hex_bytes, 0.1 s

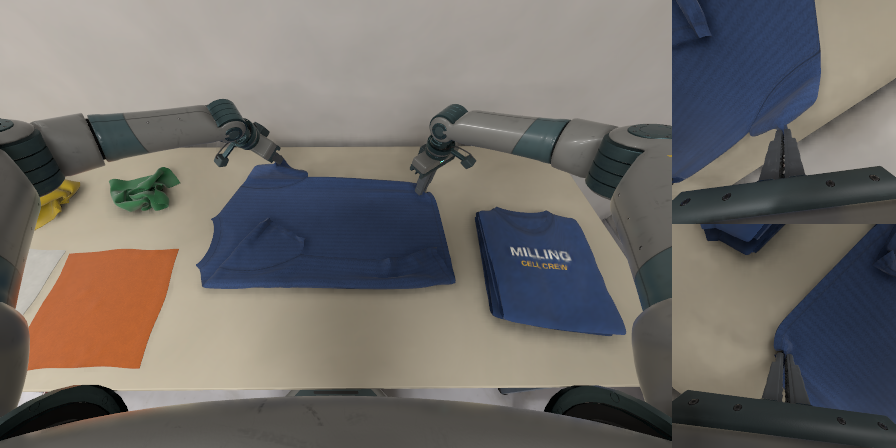R 269 663 593, 0 100 9, -82 6 -57, 5. L -180 589 652, 23 85 48, -82 -10 57, 3. Base. Head 0 55. Camera 1490, 0 82 57, 100 0 0

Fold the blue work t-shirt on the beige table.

8198107EA8197CD801F238187EF7C27E97DD80EFFC800800800800800
